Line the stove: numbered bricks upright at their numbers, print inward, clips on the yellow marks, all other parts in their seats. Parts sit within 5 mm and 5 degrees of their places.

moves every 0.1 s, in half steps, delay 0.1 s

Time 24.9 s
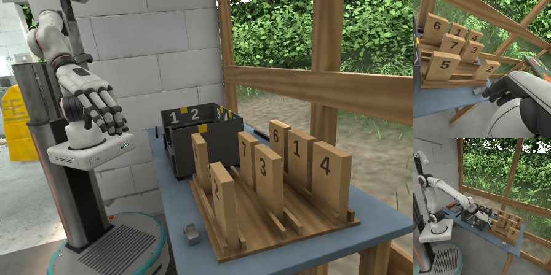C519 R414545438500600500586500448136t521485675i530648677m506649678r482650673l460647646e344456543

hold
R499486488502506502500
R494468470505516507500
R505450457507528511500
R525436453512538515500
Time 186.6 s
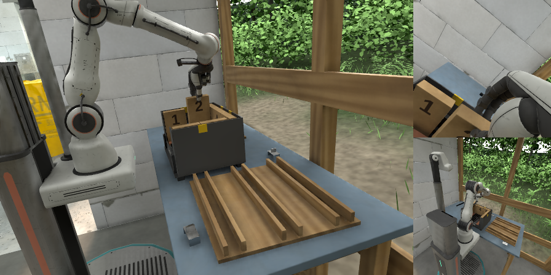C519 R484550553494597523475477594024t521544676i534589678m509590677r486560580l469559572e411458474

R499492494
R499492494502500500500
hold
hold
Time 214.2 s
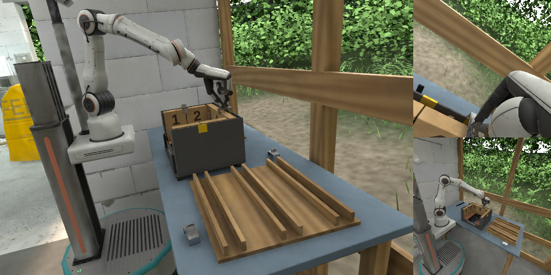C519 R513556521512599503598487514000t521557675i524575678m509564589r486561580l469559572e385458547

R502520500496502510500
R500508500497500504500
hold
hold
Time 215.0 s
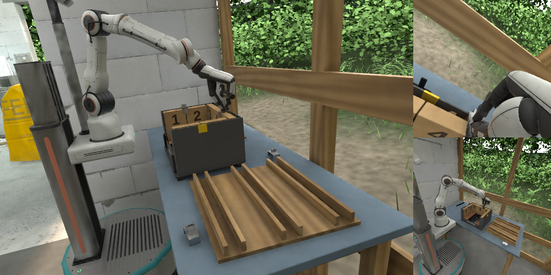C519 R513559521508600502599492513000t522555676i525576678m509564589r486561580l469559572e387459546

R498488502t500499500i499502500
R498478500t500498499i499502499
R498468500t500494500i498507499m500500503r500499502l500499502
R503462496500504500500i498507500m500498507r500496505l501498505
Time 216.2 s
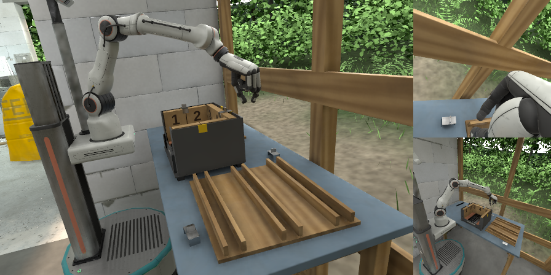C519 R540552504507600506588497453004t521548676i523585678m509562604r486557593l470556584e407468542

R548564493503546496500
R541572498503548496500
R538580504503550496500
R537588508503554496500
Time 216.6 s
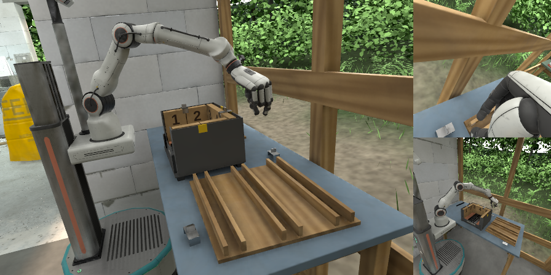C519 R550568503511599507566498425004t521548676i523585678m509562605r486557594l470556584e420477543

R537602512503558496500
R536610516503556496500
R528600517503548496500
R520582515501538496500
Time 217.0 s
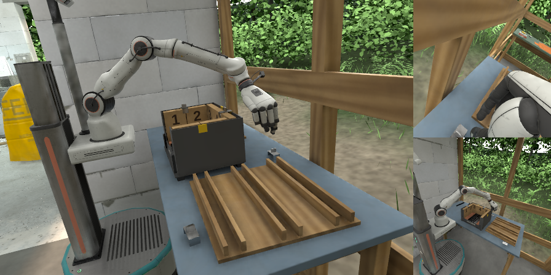C519 R558590505515599505531500405004t521548676i523585678m509562605r486557594l470556584e436494546

R511548510499522496500
R501520504
R498502502
R498498502500500500500
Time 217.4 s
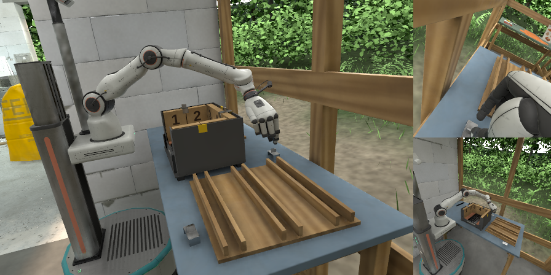C519 R560596506518598503521499402004t521548676i523585678m509562605r486557594l470556584e439499547

hold
hold
R498508502
R498524502502500502500
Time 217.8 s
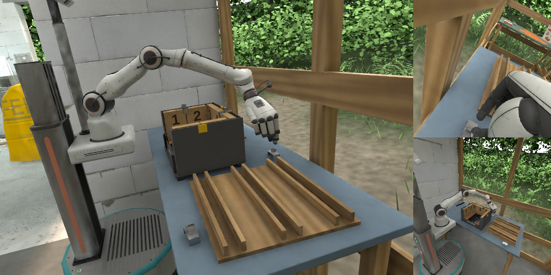C519 R560597506518598503521499402004t521548676i523585678m509562605r486557594l470556584e440500547

R499536504
R500538502500500500500
R500532502t500504500i500495500
R500522500
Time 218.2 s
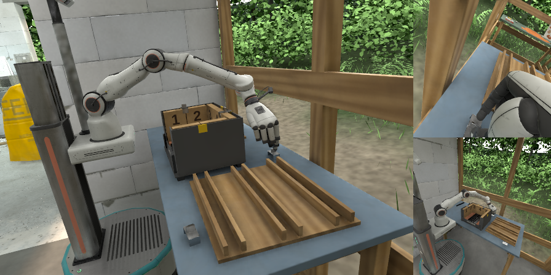C519 R560605507516599504521500402003t521549676i523584678m509562605r486557594l470556584e442504547

R500512500t500504500i500495500
Rt500503500i501495500
Rt500503500i501495500
Rt500503500i501495500
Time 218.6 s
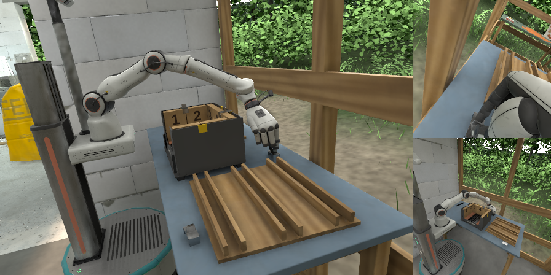C519 R560607507517599504521500402000t522553676i523578679m509562605r486557594l470556584e442505547

Rt500504500i500496500
Rt500506498i501492497m500500499r500500499
Rt502519493i503480491m500500496r500500496l500501497
Rt504530487i506470485m500500495l501500496
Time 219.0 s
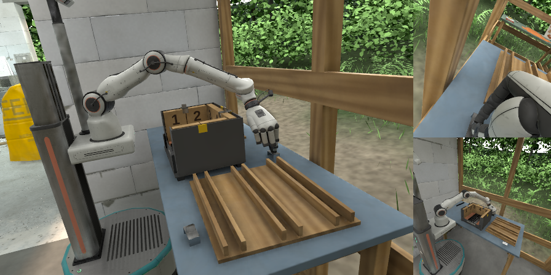C519 R560607507517599504521500402000t521555676i523575678m509562604r486557592l470556583e442505547

Rt504532486i506468484m500500495r500500496l501501496
Rt504532486m500500496r500500496l501501496
Rm500500496r500500496
R498496500m500500496r500501496l500501497
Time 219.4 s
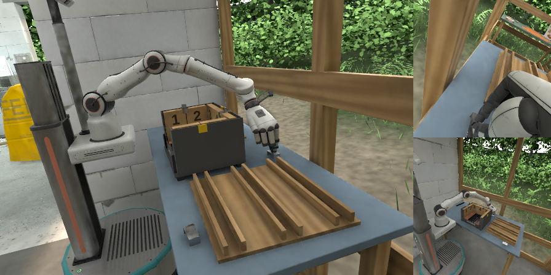C519 R560607507517599503521500402000t522557676i524575678m509562598r486557587l470557578e442505547

Rm500500496r500501496l500501497
Rm500500496r500501496l500501497
Rm500500496r500501496l500501497
Rm500501496l500501497
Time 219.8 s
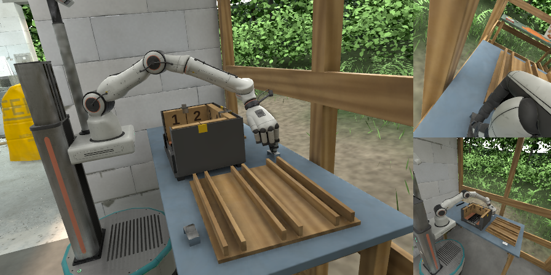C519 R560607507517599504521500402000t522557676i524575678m509562592r486558582l469558574e442505547

R498490502500498500500r499502498
R494470501498492500500
R488442500498482498500
R477408502496468497500m500501499r500502499
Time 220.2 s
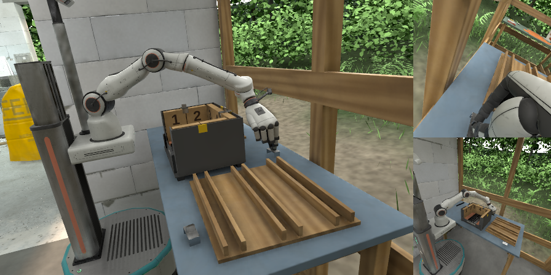C519 R559601507517598504528499404000t522557676i524575678m509563590r486560580l469559572e439499547

R468384507496458497500
R461372514496452497500
R457376517494448497500
R454388525497448495500
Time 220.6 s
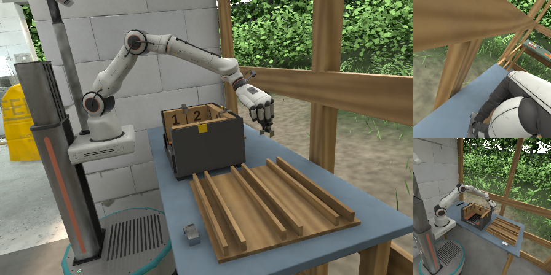C519 R552575510518598505560494420000t522557676i524575678m509564589r486561580l469559572e421478546

R451404529499452496500
R449420530499456496500
R450434535499460496500
R449446539500462498500
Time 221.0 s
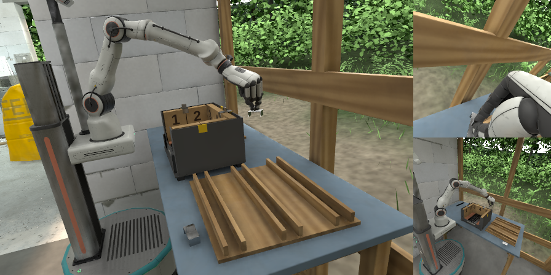C519 R541557517519598509582489444000t522557676i524575678m509564589r486561580l469559572e404465547

R449454541500462498500
R446462544501464496500
R444470550503464496500
R439478555503462496500
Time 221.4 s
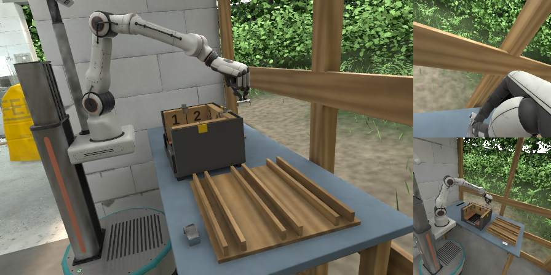C519 R530549526519597512594486469000t522557676i524575678m509564589r486561580l469559572e390460549

R434484558503462496500
R427488561502460498500
R417494564504458499500
R413502561505458497500t505531486
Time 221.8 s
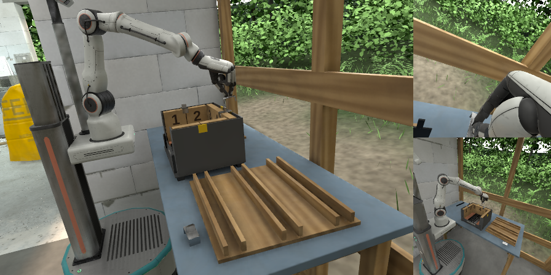C519 R514547540517597517598483497000t522557676i524575678m509564589r486561580l469559572e377456552

R424512545505466497500
R445518526504476499500
R472512512
R491504505
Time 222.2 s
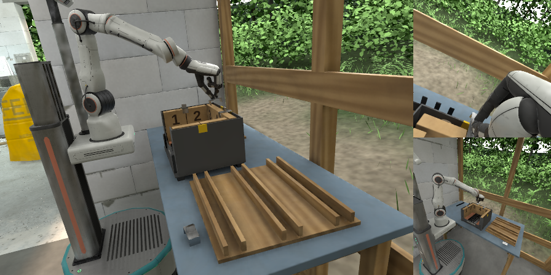C519 R502550546517596521597480515000t522557676i524575678m509564589r486561580l469559572e369455554

R500500500504498503500
R500500500
hold
hold
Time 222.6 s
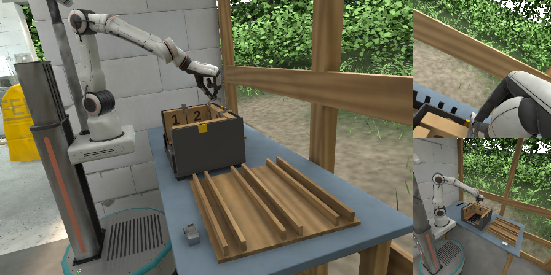C519 R502550547516596522597481515000t522557676i524575678m509564589r486561580l469559572e370455554

hold
R498500500
R498502500
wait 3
R500506502501504494500
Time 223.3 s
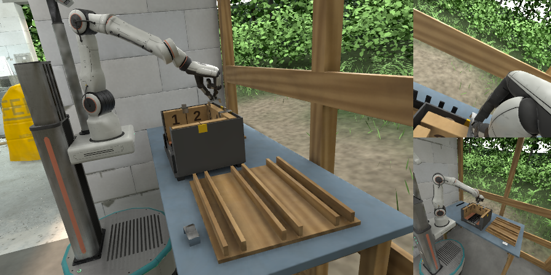C519 R502550547516596522597481515000t522557676i524575678m509564589r486561580l469559572e371455553

R499514504500510490500
R498518502
R498516500
R506510501500502502500
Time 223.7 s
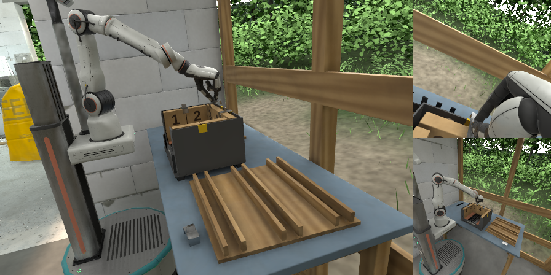C519 R502553547521595521597477511000t522557676i524575678m509564589r486561580l469559572e370455554

R514502504499500504500
R515502506496500514500
R515506506492500525500
R514510502492500525500t506531487
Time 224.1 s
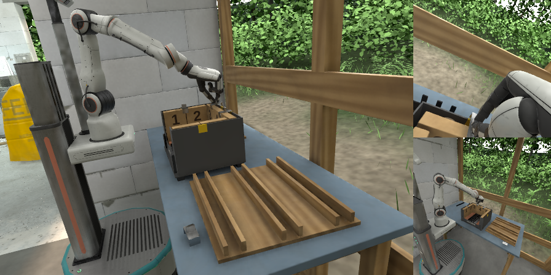C519 R504555548513597520598484511000t522557676i524575678m509564589r486561580l469559572e375456553

R508522499495500517500
R502520498496500510500
R500508502
hold
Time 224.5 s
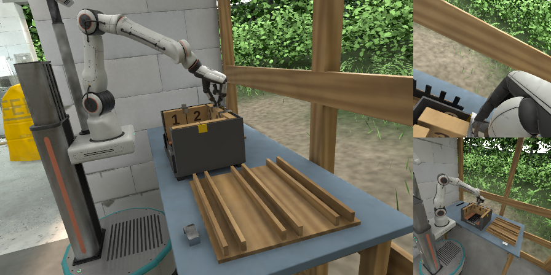C519 R506559548501599516599497512000t522557676i524575678m509564589r486561580l469559572e380457552

hold
Rt506530488i505470486
R498496500t503515495i502485494
Rt500500499i501500500
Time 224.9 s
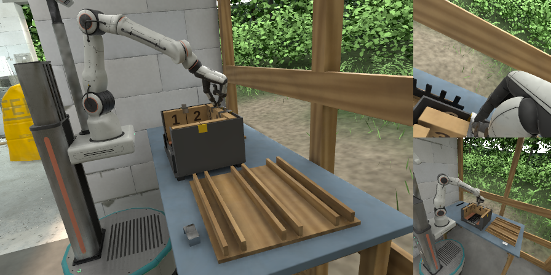C519 R506559548501599516599497512000t522556676i524575678m509564589r486561580l469559572e380457552

Rt500499500i500501500
R498496500t500499500i500501500
R498488500t501499500i500501500
R498478500t501498500i500503500
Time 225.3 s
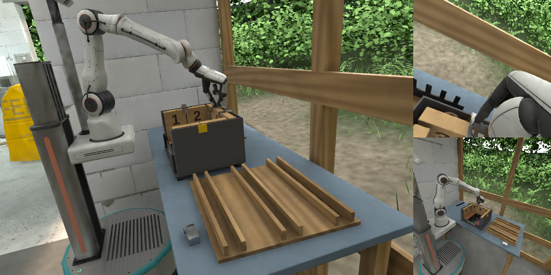C519 R506559548501599516599497512000t522554676i524577678m509564589r486561580l469559572e380457552

R498468500t500493500i499508499m500501504r500500504l500499502
R500460500t499495500m500498509r500496508l501497508
R500454500i498505500m500495509r500498505l500498505
R498454500m500498508r500498508l501497505
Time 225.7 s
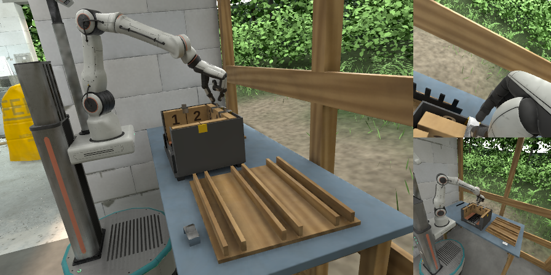C519 R506551548502599516599496511004t522548676i523584677m509563596r486559586l469557577e377456553

R498470500m500502505r500499507l501498504
R498490500m500502505
Rl501500503
Rr500500501
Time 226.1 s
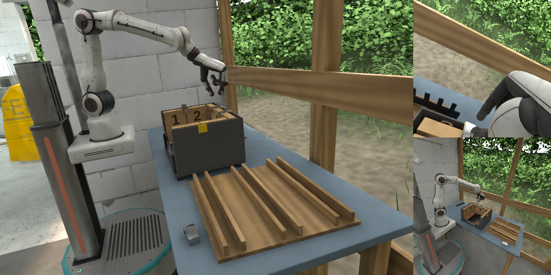C519 R506546548502599516599497511004t521548676i522585678m509563603r486557593l470554582e376456553

Ri500501500m500499501
Rt500493502i500510502m499500506
Rt499474505i502530505m498501528
Rt500456503i506545503m497530559l500501501
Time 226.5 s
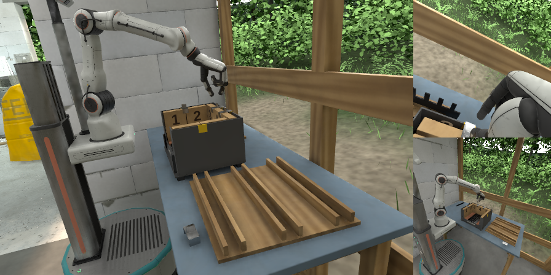C519 R506546548501599516599497512020t521538679i522598681m508561615r486557593l470555583e376456553

Rt501452498i506542498m498577563
Rt501462494i509532494m501574539
Rm503546510
Rm503521500
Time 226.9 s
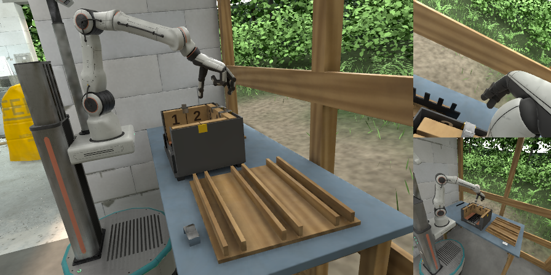C519 R506546548501599516599497512134t521487676i532646678m508638678r486557594l470555584e376456553

hold
Rt500499500
hold
R498498502t500508502i500496501m500498500
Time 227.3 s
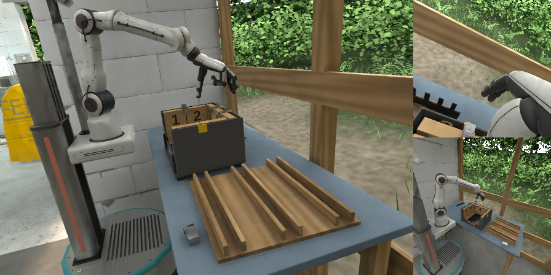C519 R506546548501599516599497512136t521484675i533648677m509649678r486557594l470555584e376456553

R496500524t500514502i500489501m500493500
R495502556t500516501i500485501m500488500
R492510590500496500500t500511500i500488500m500489500
R490518614498490500500t500510500i500489500m500489500
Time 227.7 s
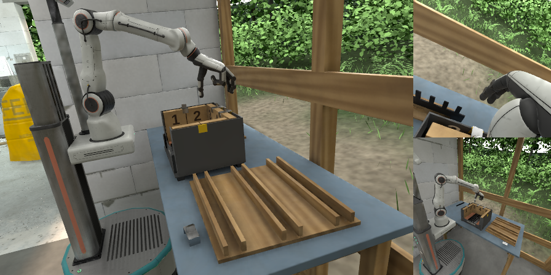C519 R505547559501599516599497513112t522501677i533633678m509638678r486557594l470556584e374456554

R490526624498478500500t500512500i500488500m500489500
R490530624498464500500t500512500i500488500m500488500
R493534622498456500500t500510500i500489500m500488500
R494536625498452500500t500509500i500488500m500488500
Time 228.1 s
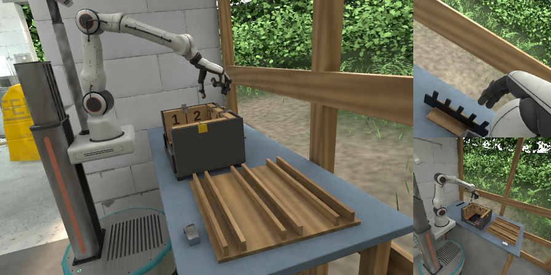C519 R503554586497599512593498536084t522515677i533618678m509623678r486557594l470556584e379456557

R493542622498448498500t500509500i500488500m500488500
R493546620498448498500t500509500i500488500m500488500
R495550619498446498500t500509500i500488500m500487500
R496552617501446496500t500509500i500488500m500487500
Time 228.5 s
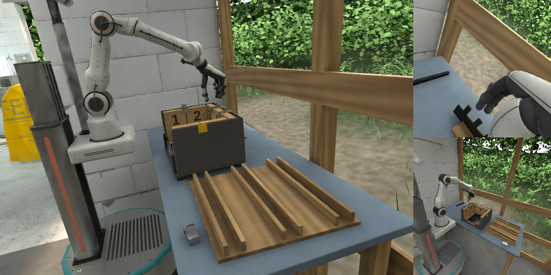C519 R502564613494600506572500569057t522526677i533602678m509607678r486557594l470556584e392460562

R496554615501446496500t500510500i500488500m500487500
R494556612501446496500t500510500i500494500m500488500
R496560613501446496500t500511500i500496500m500494500
R496564613503446496500t500505500m500496500
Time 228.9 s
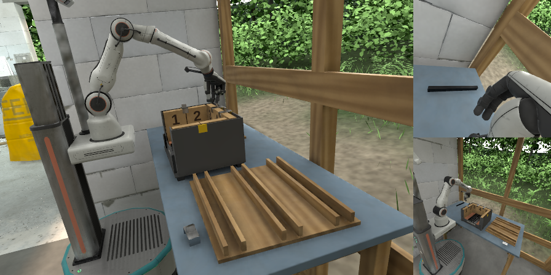C519 R501577638495600501538501593032t522539677i533591678m509592678r486557594l470556584e409469573

R497564611503448496500t500501500
R497564609503450494500t500502500
R497566609503452494500
R497568607503456494500
